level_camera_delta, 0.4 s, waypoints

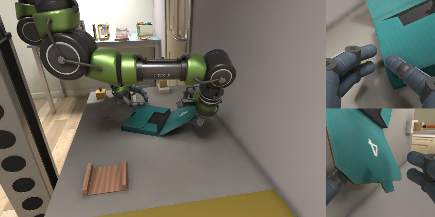R 92 334 631, -22 55 81, -15 -84 52, 64, tips 0 -42 146, 12 39 146, -12 40 146. L -97 413 854, 88 36 -32, -46 43 -78, 11, tips 0 15 145, 12 -13 147, -12 -13 147. Base. Camera 453, -1 47 88, 100 1 0

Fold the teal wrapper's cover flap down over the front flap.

R413444534474519482498t500502499i500500500m500500500 L499509498501500501517t500517504i500500500m500500500
